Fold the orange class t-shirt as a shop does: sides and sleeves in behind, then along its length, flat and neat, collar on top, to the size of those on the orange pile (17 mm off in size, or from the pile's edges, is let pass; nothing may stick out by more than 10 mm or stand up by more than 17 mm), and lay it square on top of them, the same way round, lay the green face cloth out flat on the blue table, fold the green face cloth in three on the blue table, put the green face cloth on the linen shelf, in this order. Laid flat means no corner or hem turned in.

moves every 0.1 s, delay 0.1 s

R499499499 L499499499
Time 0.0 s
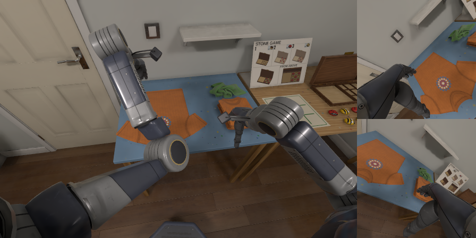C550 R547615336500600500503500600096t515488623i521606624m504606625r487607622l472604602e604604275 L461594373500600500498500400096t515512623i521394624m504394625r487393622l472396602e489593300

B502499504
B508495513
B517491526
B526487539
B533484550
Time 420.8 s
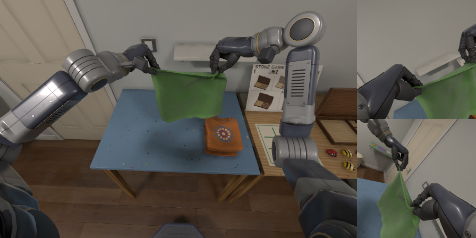C550 R528574368472594521425465556000t508537625i523546624m509554628r490543556l478542551e573598306 L476574370540581543490550414000t514462625i525451625m504449627r490457556l478459551e385579295

B519560499
B518557500
B517553500
B515548500
B513542499
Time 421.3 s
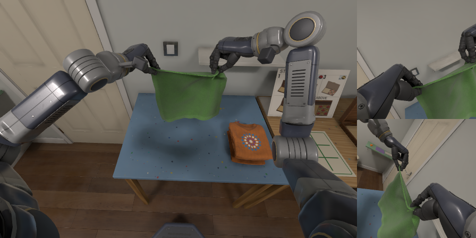C550 R528574368473594521425465556000t508537625i523546624m509554628r490543556l478542551e575598305 L477574370540581543490550414000t514462625i525451625m504449627r490457556l478459551e387579294

B511535499
B509527500
B506519500
B503510500
hold
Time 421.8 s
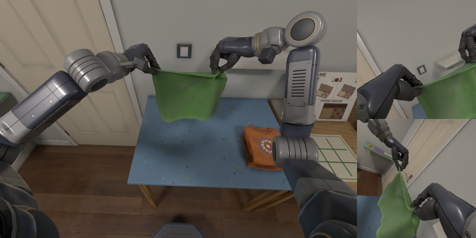C550 R528574368473594521425466556000t508537625i523546624m509554628r490543556l478542551e578598304 L477574370540581543490550414000t514462625i525451625m504449627r490457556l478459551e390579293

R505499498500500500500
hold
hold
hold
hold
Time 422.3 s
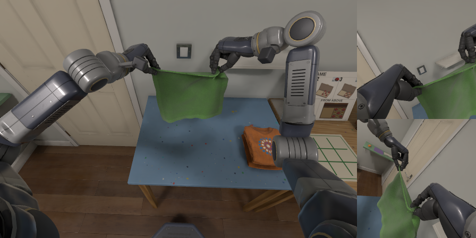C550 R528574368472594521425465556000t508537625i523546624m509554628r490543556l478542551e576598305 L476574370540581543490550414000t514462625i525451625m504449627r490457556l478459551e388579293

hold
hold
hold
R501499498 L501499498500500500500
R500500499 L500500499
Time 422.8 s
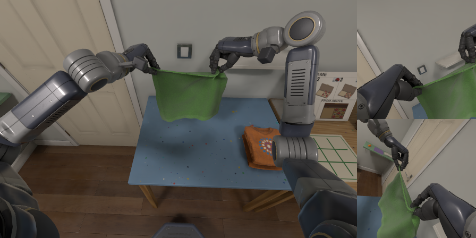C550 R528574368472594521425466556000t508537625i523546624m509554628r490543556l478542551e576598305 L476574370540581543490550414000t514462625i525451625m504449627r490457556l478459551e389579293

R500505499e500505500 L500505499e501506501
R501512499e500512500 L500512499e501513500
R502518499e500518500 L500519499e501520500
R502523499e500523499 L500524499e501525499
R502525499e500524498 L500525498e501526499
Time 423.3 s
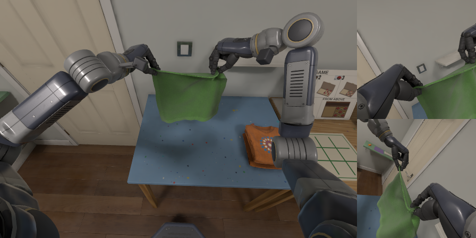C550 R527575369472594521425466556000t508537625i523546624m509553628r490543556l478542551e576600305 L476575370539581543490550414000t514462625i525451625m504449627r490457556l478459551e389582293

R502521498e500521499 L500522498e500522500
R501518498e500519501 L500519498e500520500
R501519498e500519501 L500519498e501520501
R502520499e500520500 L500520499e501521501
R502520499e500520500 L501520499e501521500
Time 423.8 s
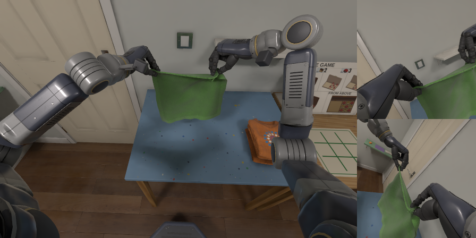C550 R527575368473594521425466556000t508537625i523546624m509553628r490543556l478542551e576600304 L476576370539581543490550414000t514462625i525451625m504449627r490457556l478459551e389582293

R502518499e501518501 L501519499e500519501
R501516498e501517502 L500517498e500518501
R501511498e501513503 L500512498e500514502
hold
hold
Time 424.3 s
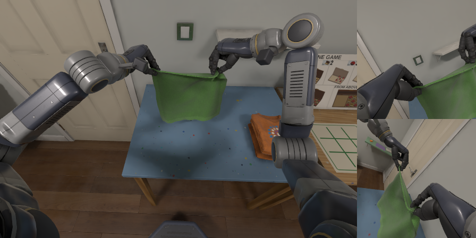C550 R527574368473594521425466556000t508537625i523546624m509553628r490543556l478542551e577598305 L476574370539581543490550414000t514462625i525451625m504449627r490457556l478459551e389579293

hold
hold
R502500499
hold
hold
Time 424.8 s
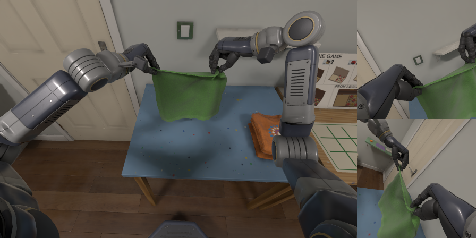C550 R527574368473594521425466556000t508537625i523546624m509553628r490543556l478542551e577598305 L476574370539581543490550414000t514462625i525451625m504449627r490457556l478459551e389579293

hold
hold
hold
hold
hold
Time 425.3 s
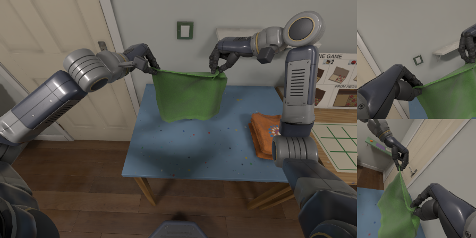C550 R527574368472594521425466556000t508537625i523546624m509553628r490543556l478542551e577598305 L476574370539581543490550414000t514462625i525451625m504449627r490457556l478459551e389579293

hold
hold
hold
hold
hold
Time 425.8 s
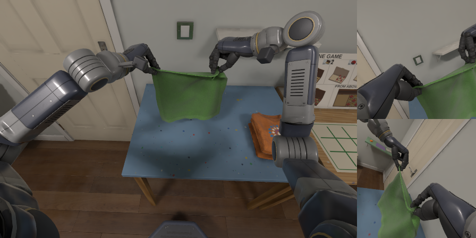C550 R527574368472594521425466556000t508537625i523546624m509553628r490543556l478542551e577598305 L476574370539581543490550414000t514462625i525451625m504449627r490457556l478459551e389579293

hold
R501501506 L500501506500500500500
R501502514 L500502514499499501500
R500504522499500499500 L500503521498499502500
R500506527 L500505526498499502500
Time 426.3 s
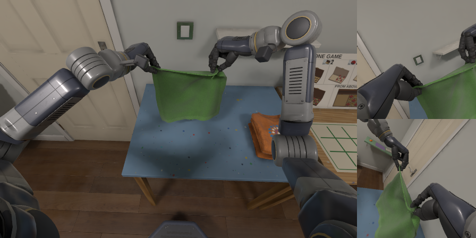C550 R527574373473594520425466556000t508537625i523546624m509553628r490543556l478542551e575596307 L476575374538582542490549413000t514462625i525451625m504449627r490457556l478459551e391578296

R500508529500500499500 L500507528498499502500
R500509528500500499500 L500508527498499502500e510494512
R500509526500500499500 L499509526498498502500e509493511
R500511526499500498500 L499510525498498502500
R500512527 L500512526498499503500
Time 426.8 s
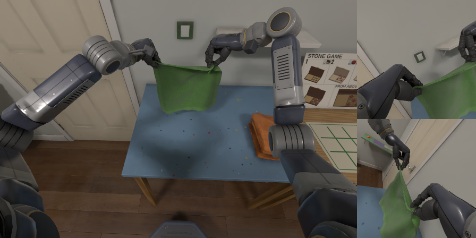C550 R526579388474595518424468556000t507537625i523546624m509553628r490543556l478542551e572589311 L476579389533586539490545411000t513462625i525451625m504449627r490457556l478459551e396575302

R500514528500499499500 L500514528498499503500
R500517528500498498500 L500517529497499503500
R500518528500498498500 L500519529497499503500
R500519525499498498500 L499520525498498503500e517499512
R500520520499498498500 L499522519498498503500e514500509
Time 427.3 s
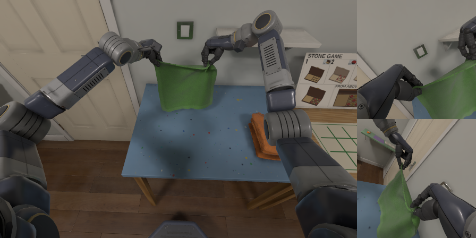C550 R526589404476596516421472555000t508537625i523546624m509553628r490543556l478542551e566579316 L475588405527590535490539409000t513462625i525451625m504449627r490457556l478459551e405574309

R500520510500498498500 L500522511e509506504
R501521501500498498500 L500523502e504511500
R501522490499498497500 L500523490
R500523481499498497500 L500523481
R500523476499498497500 L499523477
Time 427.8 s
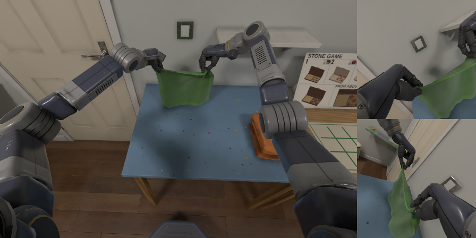C550 R525601406480597513418476552000t508537625i523546624m509553628r490543556l478542551e565583315 L475600406525591534490538408000t513462625i525451625m504449627r490457556l478459551e405580307

R500522475498498497500 L499522475
R500520476498498498500 L499521475
R500520476499498498500 L499520476501500501500e492515487
R501519476499498498500 L499520476e493516486
R500518475498498498500 L500519476501500501500e495520484
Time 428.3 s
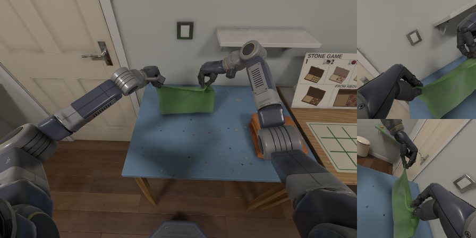C550 R525613393484598510415481549000t508537625i523546624m509553628r490543556l478542551e568599307 L475612394524590536490539408000t513462625i525451625m504449627r490457556l478459551e400591299

R500518475498498498500 L499518475502500501500e496521483
R500518475499498498500 L499518475502500501500e496521481
R500518475499497498500 L499518475502499501500e498521480
R501518475498497498500 L499518475502499501500e499521479
R501519476498497498500 L499519476502500501500e500522478
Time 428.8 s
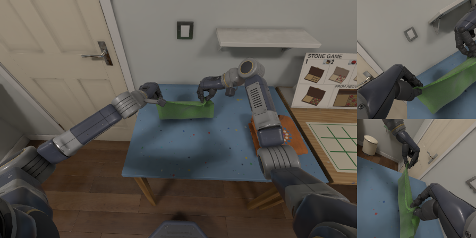C550 R525623380487599507412485546000t508537625i523546624m509553628r490543556l478542551e569610299 L474623381523589539491542410000t513462625i525451625m504449627r490457556l478459551e398603288

R500520476499497498500 L499520476502500501500e501522476
R500520476499497498500 L499520476502500501500e502521474
R501520477499497497500 L499520477503500501500e503520472
R501520477499497497500 L499520477503500501500e504520470
R500519477499496498500 L499520476503499501500e506519469
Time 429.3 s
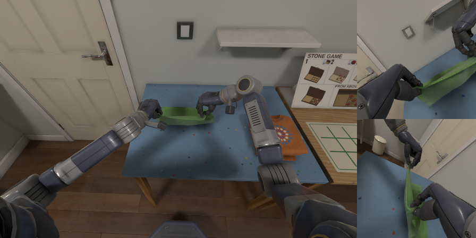C550 R524634368491599505409489541000t508537625i523546624m509553628r490543556l478542551e570619289 L474634369521587544490546412000t513462625i525451625m504449627r490457556l478459551e400615272

R500519476499496498500 L499520476503499501500e506517467
R501519476499497498500 L499520476502500501500e507515466
R501519476499497498500 L498520476502500501500e507513466
R500519476499497498500 L498519476503499501500e506509467
R500517477499497497500 L499517477503499501500
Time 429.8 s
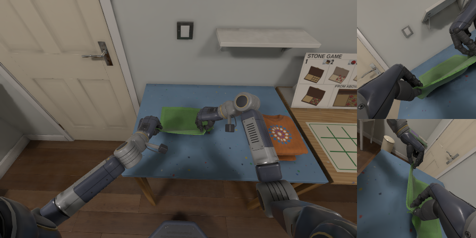C550 R524645356493600503407493536000t508537625i523546624m509553628r490543556l478542551e568626278 L474645356519585549491551415000t513462625i525451625m504449627r490457556l478459551e404624253

R500515479499497498500 L499516478502499501500
R501512483499497498500 L499514482502499502500
R501509487 L499510487e496498491
R501505493 L498506493e494496499
L498503497e496498501
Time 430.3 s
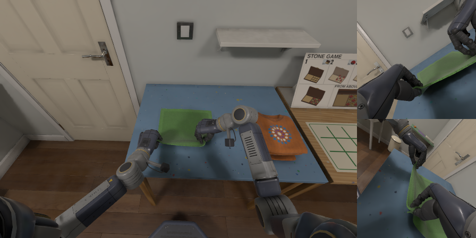C550 R524652347496600501405496532000t508537625i523546624m509553628r490543556l478542551e567630272 L474651348517583553491555417000t513462625i525451625m504449627r490457556l478459551e405624245

L499501499500500500500e498499501
L499501499e498499501
Le499499500
hold
hold
